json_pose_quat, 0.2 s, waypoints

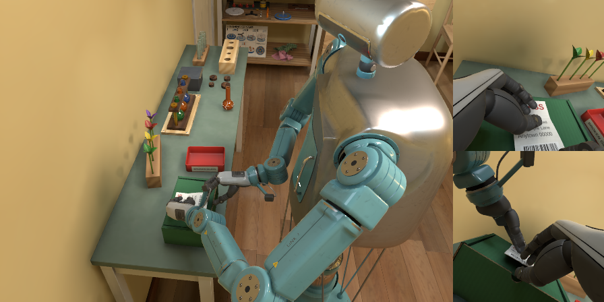R 384 12 110, 56 27 -78, 81 1 58, 15, tips 15 32 125, 21 62 126, 4 62 126. L 471 27 107, 3 -84 -54, -97 -15 17, 13, tips 15 -33 125, 21 -60 126, 4 -61 125. Base. Camera 234 720 962, 11 -74 -67, -99 -14 0
{"right": {"position": [0.384, 0.012, 0.110], "rotation": [0.123, 0.634, 0.699, 0.306], "gripper": 0.015, "thumb": [0.015, 0.032, 0.125], "index": [0.021, 0.062, 0.126], "middle": [0.004, 0.062, 0.126]}, "left": {"position": [0.471, 0.027, 0.107], "rotation": [0.367, 0.689, -0.541, 0.312], "gripper": 0.013, "thumb": [0.015, -0.033, 0.125], "index": [0.021, -0.060, 0.126], "middle": [0.004, -0.061, 0.125]}, "base": [0.000, 0.000, 0.000]}

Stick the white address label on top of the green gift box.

{"right": {"position": [0.375, 0.006, 0.102], "rotation": [0.131, 0.602, 0.701, 0.359], "thumb": [0.015, 0.031, 0.125], "index": [0.020, 0.061, 0.125]}, "left": {"position": [0.478, 0.022, 0.113], "rotation": [0.368, 0.692, -0.539, 0.308], "gripper": 0.018, "middle": [0.002, -0.073, 0.129]}}
